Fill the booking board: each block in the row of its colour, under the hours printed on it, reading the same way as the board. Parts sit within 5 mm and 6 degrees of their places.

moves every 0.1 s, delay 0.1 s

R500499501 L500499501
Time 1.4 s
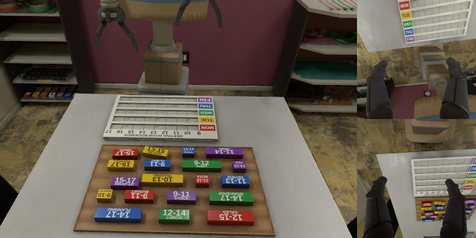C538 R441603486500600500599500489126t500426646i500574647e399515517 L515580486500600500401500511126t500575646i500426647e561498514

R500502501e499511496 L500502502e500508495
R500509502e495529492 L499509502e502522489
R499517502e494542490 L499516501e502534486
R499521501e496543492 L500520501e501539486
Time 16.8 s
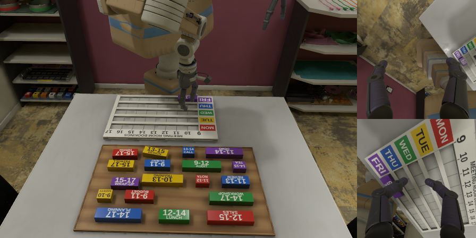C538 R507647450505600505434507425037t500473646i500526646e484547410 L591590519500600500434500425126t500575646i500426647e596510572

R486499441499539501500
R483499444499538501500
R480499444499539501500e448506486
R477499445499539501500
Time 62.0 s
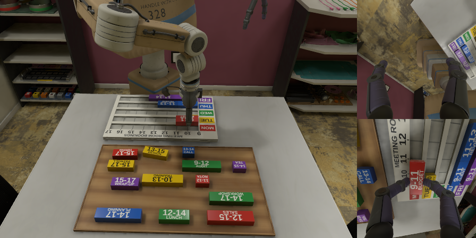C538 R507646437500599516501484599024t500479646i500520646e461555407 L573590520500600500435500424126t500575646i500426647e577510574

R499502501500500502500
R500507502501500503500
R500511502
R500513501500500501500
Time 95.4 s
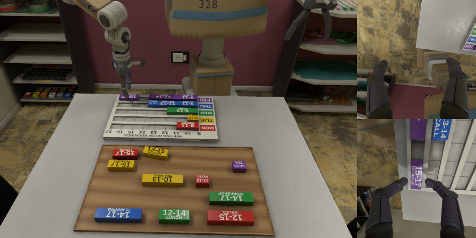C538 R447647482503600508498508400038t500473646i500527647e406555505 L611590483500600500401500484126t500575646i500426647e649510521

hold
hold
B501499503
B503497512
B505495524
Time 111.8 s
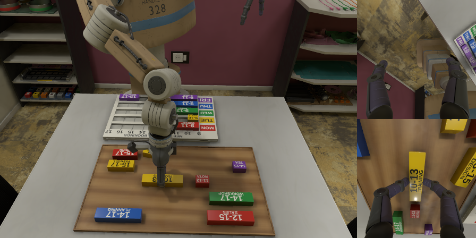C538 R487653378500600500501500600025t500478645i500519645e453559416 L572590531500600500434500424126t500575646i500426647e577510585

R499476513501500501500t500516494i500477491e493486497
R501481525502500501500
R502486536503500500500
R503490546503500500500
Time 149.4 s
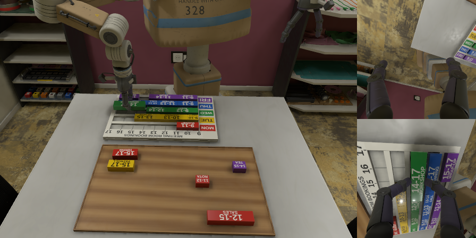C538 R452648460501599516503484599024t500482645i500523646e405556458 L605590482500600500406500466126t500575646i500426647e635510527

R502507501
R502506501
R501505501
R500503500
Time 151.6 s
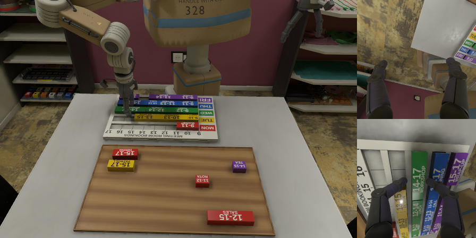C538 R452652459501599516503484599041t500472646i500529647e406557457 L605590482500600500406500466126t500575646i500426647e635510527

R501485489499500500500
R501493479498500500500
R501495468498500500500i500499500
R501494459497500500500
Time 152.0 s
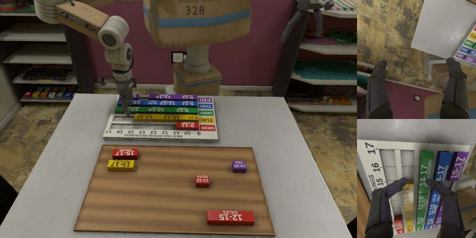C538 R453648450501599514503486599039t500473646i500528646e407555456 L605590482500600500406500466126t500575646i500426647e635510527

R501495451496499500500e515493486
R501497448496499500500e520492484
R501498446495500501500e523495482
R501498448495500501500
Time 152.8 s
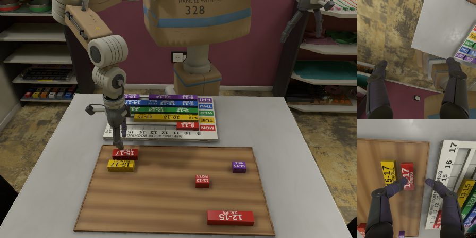C538 R454647404501600504502496600038t500473646i500527646e428553443 L605590482500600500406500466126t500575646i500426647e635510527

R501505464
R501505474497499501500
R500503487
R500500497498500500500
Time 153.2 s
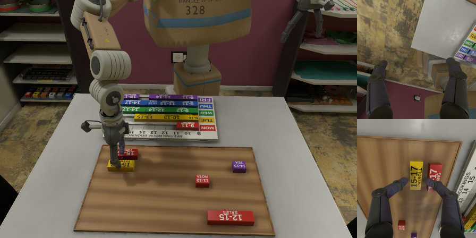C538 R454650391500600500501500600038t500473646i500527646e440557439 L605590482500600500406500466126t500575646i500426647e635510527

hold
hold
hold
hold
R500498503
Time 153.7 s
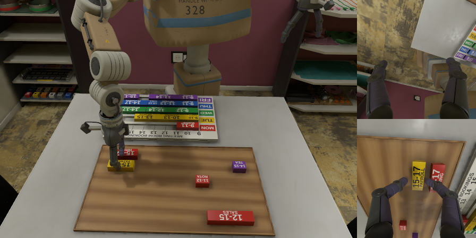C538 R454650391501600500501500600038t500473646i500527646e439557440 L605590482500600500406500466126t500575646i500426647e635510527

hold
R500498503
hold
hold
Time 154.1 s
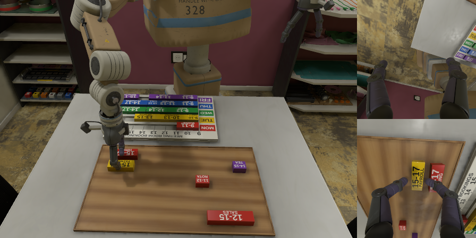C538 R454650392500600500501500600038t500473646i500527646e439557440 L605590482500600500406500466126t500575646i500426647e635510527

hold
R500509501500501500500t500510500i500490500
R500517500501501501500t500504499i500493499
R501512500t500503500i500496500
R501503501t500501500i500498500
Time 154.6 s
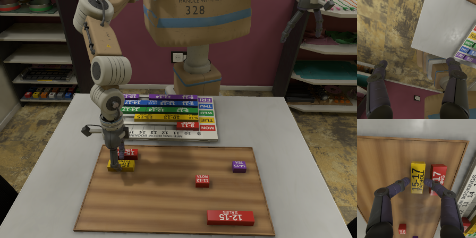C538 R454655391500600501502499600028t500477646i500522646e442560439 L605590482500600500406500466126t500575646i500426647e635510527

Rt500508498i500491497
R500497502t500509498i500489497
R500487502t500509497i500488496
R500477504t500509497i500487496
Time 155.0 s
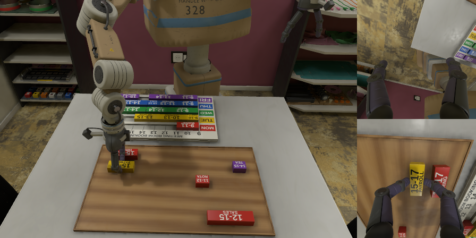C538 R454654391500600501502499600026t500479646i500521646e442559439 L605590482500600500406500466126t500575646i500426647e635510527

R499476513t500510497i500485495
R497481525502500500500i500484495
R496486537503500500500t500511496i500483494
R495490546504500499500t500512496i500482494
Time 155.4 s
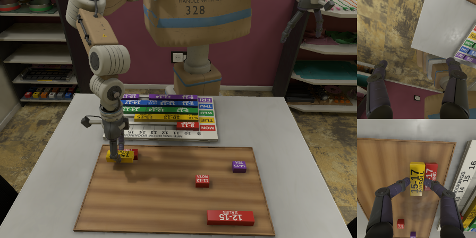C538 R453646398500600502502498600025t500479646i500521646e430553442 L605590482500600500406500466126t500575646i500426647e635510527

R494494554505500499500t500513495i500481493e466494517 Le498501498
R494498558505500500500t500514495i500479492
R494499559506500500500
R494499559506500500500t500515494i500477491
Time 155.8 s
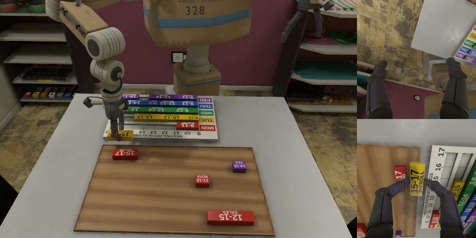C538 R450644424500600508502492600025t500480646i500521646e414552451 L605590482500600500406500466126t500575646i500426647e635510527

R494502555505500500500t500516494i500476490
R495504551505500500500
R496504542505500499500
R497502530
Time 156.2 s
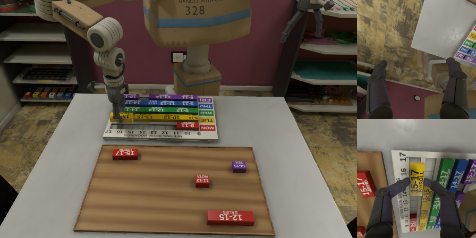C538 R447645444500599513502487599024t500480646i500521646e405554458 L605590482500600500406500466126t500575646i500426647e635510527

R499500516502500500500
hold
R501498502
hold
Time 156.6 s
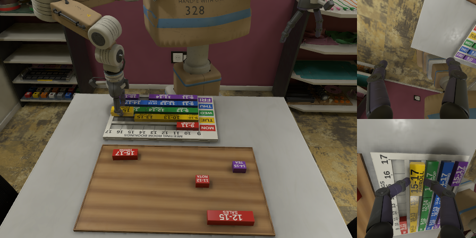C538 R447646450500599516502484599024t500480646i500521646e404555459 L605590482500600500406500466126t500575646i500426647e635510527

R500499501
R500503501501501500500
R500507501501501501500
R501508500e506500494
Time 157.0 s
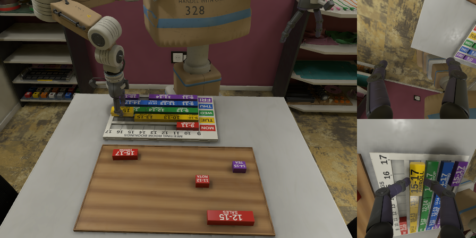C538 R446648450500599517503483599024t500480646i500521646e404556459 L605590482500600500406500466126t500575646i500426647e635510527

R502508501
R502506501
R500505502
R500503500
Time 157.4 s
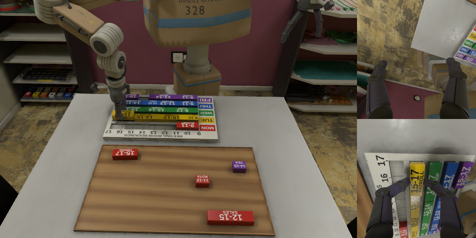C538 R447651450499599517503483599024t500480646i500521646e406556457 L605590482500600500406500466126t500575646i500426647e635510527

R500501499
R500501500
R500502502
hold
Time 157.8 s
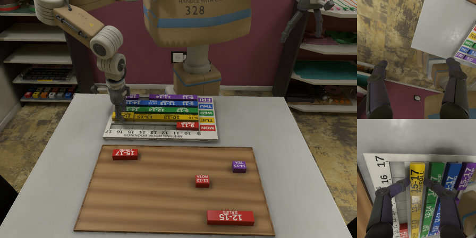C538 R447653449499599517503483599024t500480646i500521646e406557457 L605590482500600500406500466126t500575646i500426647e635510527

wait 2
R501499501
Rt500513495i500481493
Rt500504499i500493498
R500498501t500499500i500501500
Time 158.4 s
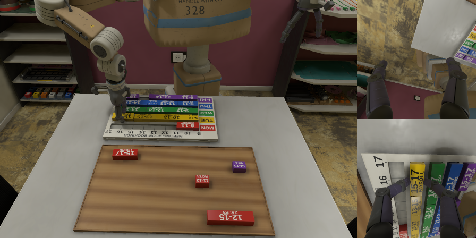C538 R447653449499599517503483599026t500479646i500521646e406557457 L605590482500600500406500466126t500575646i500426647e635510527

Rt500497500i500503500
Rt500495500i500505500
hold
Ri500502500
Rt500498500
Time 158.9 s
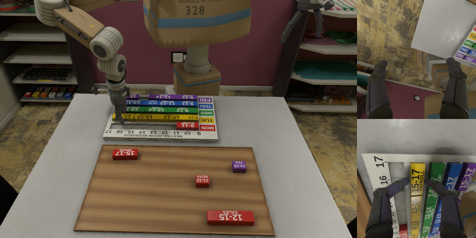C538 R447653449499599517503483599035t500474646i500526646e406557457 L605590482500600500406500466126t500575646i500426647e635510527

R501497501
R501488500t500499500i500501500
R501480498
R502485489499499500500
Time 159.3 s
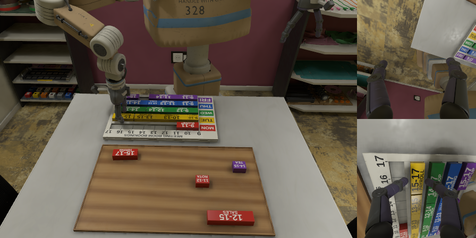C538 R447650449499599517503484599037t500473646i500526646e405555458 L605590482500600500406500466126t500575646i500426647e635510527

R504494479498499500500t500499500
R507496467496498500500
R509494457495498500500
R510495450494498500500e524494480
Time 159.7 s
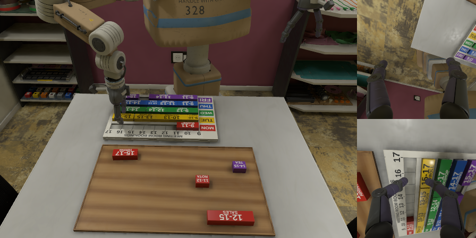C538 R449647437500599513500487599038t500473646i500527646e411554453 L605590482500600500406500466126t500575646i500426647e635510527

R510497448493498500500e526495480
R510500448493497500500e529498480
R510504453494497500500
R507506463495498500500
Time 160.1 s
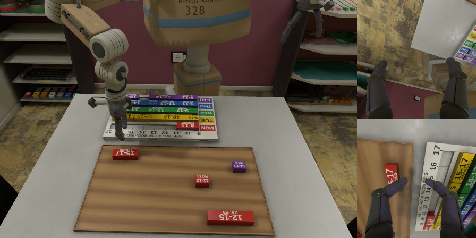C538 R455648412500600504496496600038t500472646i500527646e423553445 L605590482500600500406500466126t500575646i500426647e635510527

R505505474495499500500
R503502487
R501500497
hold
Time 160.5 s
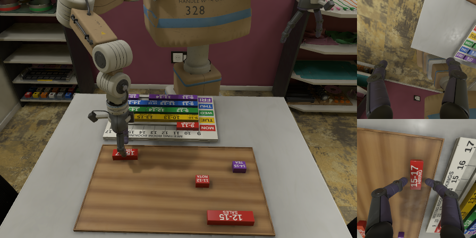C538 R456650404500600500495500600038t500472646i500527646e428554443 L605590482500600500406500466126t500575646i500426647e635510527

hold
R499509502t500505500i500494500
R498517502t500501500i500497500
R499512502t500507498i500489497
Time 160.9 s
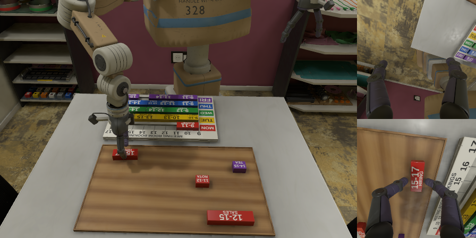C538 R456654404500600500495500600032t500475646i500524646e428557443 L605590482500600500406500466126t500575646i500426647e635510527

R500503501t500504500i500495500
hold
R500496502t500502500i500495499
R500487502t500509497i500485494
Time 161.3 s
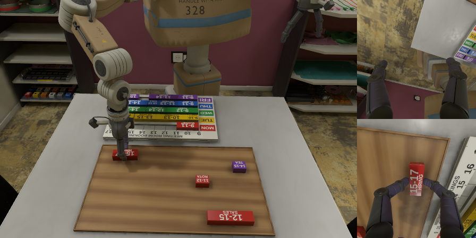C538 R455654404500600500495500600027t500477646i500520646e428557443 L605590482500600500406500466126t500575646i500426647e635510527

R500477503t500515494i500476489
R498477511502501500500t500515494i500477490
R496481523503502500500t500517494i500477491
R492486537505502500500
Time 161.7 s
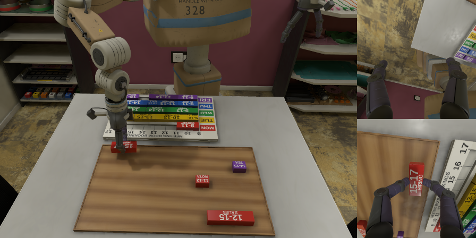C538 R455646409500600502497498600024t500478645i500519645e423553445 L605590482500600500406500466126t500575646i500426647e635510527

R489491549507502500500
R488498554508503500500i500476490
R488503554508503500500e478502517
R491503542506502500500e484502512
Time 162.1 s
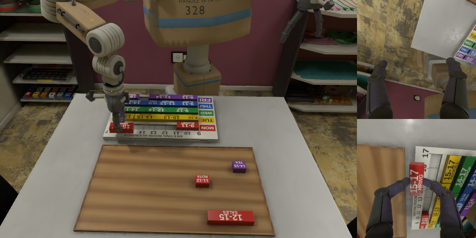C538 R449645431500599511501489599024t500479645i500519646e411553453 L605590482500600500406500466126t500575646i500426647e635510527

R494501529505501500500e490503507
R497500516503501500500e496501503
hold
hold
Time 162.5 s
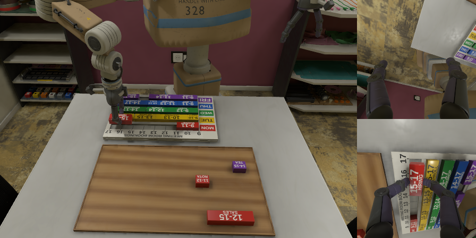C538 R447646438500599515502485599024t500479645i500519646e408553455 L605590482500600500406500466126t500575646i500426647e635510527

hold
hold
hold
R500503502
R500508503499499500500
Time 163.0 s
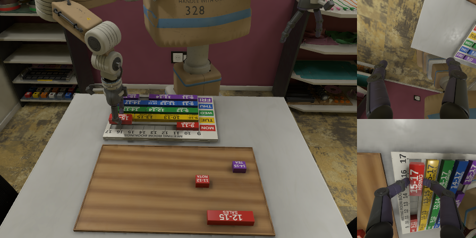C538 R447647439500599515502485599024t500479645i500519646e408554455 L605590482500600500406500466126t500575646i500426647e635510527

R499511503
R499512502
R499508500
R499503499
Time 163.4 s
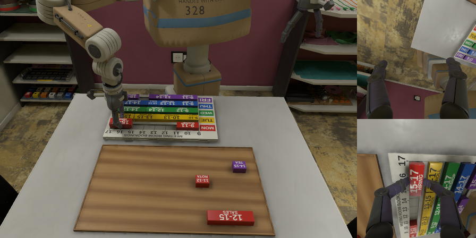C538 R446652439500599515501485599024t500479645i500519646e409556455 L605590482500600500406500466126t500575646i500426647e635510527

R499502500
R499502502
R499501502
hold
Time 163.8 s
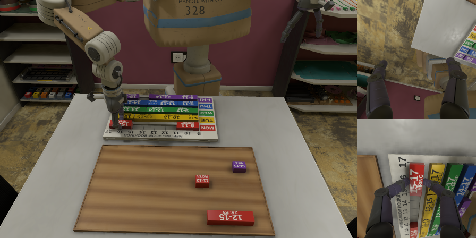C538 R446653439500599515501485599024t500479645i500519646e409556455 L605590482500600500406500466126t500575646i500426647e635510527

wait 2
Rt500508497i500487496
Rt500501500i500499500
Rt500498500i500502500
Rt500496500i500504500
